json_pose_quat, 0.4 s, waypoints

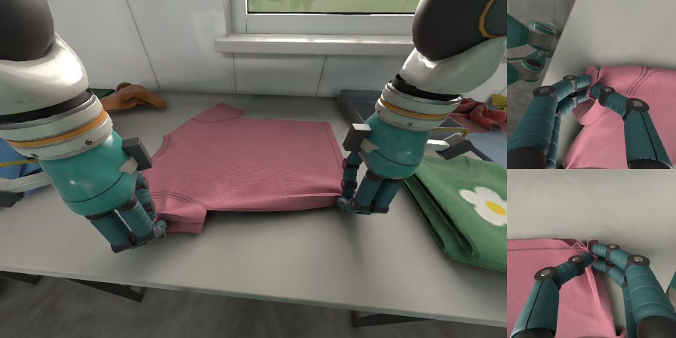R 370 -138 798, -1 1 -100, -100 2 1, 0, tips 0 -5 142, 12 8 144, -12 8 144. L 293 166 806, 0 0 -100, 88 48 0, 0, tips 0 6 142, 12 -8 144, -12 -7 144. Base. Head 5 45. Camera 189 7 1034, 70 6 -71, 9 -100 0
{"right": {"position": [0.370, -0.138, 0.798], "rotation": [0.000, 0.701, -0.714, -0.005], "gripper": 0.000, "thumb": [0.000, -0.005, 0.142], "index": [0.012, 0.008, 0.144], "middle": [-0.012, 0.008, 0.144]}, "left": {"position": [0.293, 0.166, 0.806], "rotation": [0.000, -0.509, -0.861, -0.001], "gripper": 0.000, "thumb": [0.000, 0.006, 0.142], "index": [0.012, -0.008, 0.144], "middle": [-0.012, -0.007, 0.144]}, "base": [0.000, 0.000, 0.000], "head": [0.089, 0.786]}

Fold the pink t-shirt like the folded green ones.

{"right": {"position": [0.375, -0.137, 0.808], "rotation": [0.012, 0.703, -0.711, -0.019], "thumb": [0.000, 0.011, 0.132], "index": [0.012, -0.006, 0.137], "middle": [-0.012, -0.006, 0.137]}, "left": {"position": [0.312, 0.165, 0.847], "rotation": [0.007, -0.545, -0.838, 0.011], "thumb": [0.000, -0.010, 0.132], "index": [0.012, 0.006, 0.137], "middle": [-0.012, 0.006, 0.137]}, "base": [0.000, 0.001, -0.001], "head": [0.087, 0.785]}
